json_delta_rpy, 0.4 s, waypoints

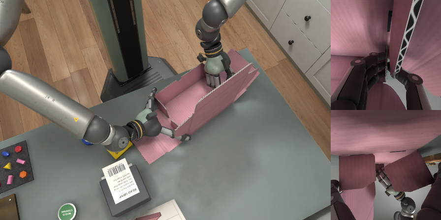R 499 -137 53, -3 89 -46, -100 -3 0, 126, tips 0 -102 125, 23 103 129, 0 101 130, -23 101 129. L 530 79 49, 59 2 -81, -3 100 0, 0, tips 0 9 144, 23 -7 146, 0 -5 146, -23 -4 145. Base. Camera 769 -356 835, -34 24 -91, 58 81 0

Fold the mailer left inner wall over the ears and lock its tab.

{"right": {"position": {"x": 3.7, "y": 0.3, "z": -0.6}, "rotation": {"roll": 0.0, "pitch": 0.0, "yaw": -0.1}, "thumb": {"thumb_x": 0.0, "thumb_y": 8.6, "thumb_z": 7.7}, "index": {"index_x": 0.0, "index_y": -13.3, "index_z": 8.2}, "middle": {"middle_x": 0.0, "middle_y": 1.0, "middle_z": 0.0}, "ring": {"ring_x": 0.0, "ring_y": -13.6, "ring_z": 8.4}}, "left": {"position": {"x": 1.5, "y": 1.7, "z": -4.7}, "rotation": {"roll": 0.3, "pitch": 0.7, "yaw": 0.1}, "thumb": {"thumb_x": 0.0, "thumb_y": -26.7, "thumb_z": -16.6}, "index": {"index_x": 0.0, "index_y": 14.4, "index_z": -7.3}, "middle": {"middle_x": 0.0, "middle_y": 15.6, "middle_z": -7.5}, "ring": {"ring_x": 0.0, "ring_y": 14.3, "ring_z": -7.1}}}
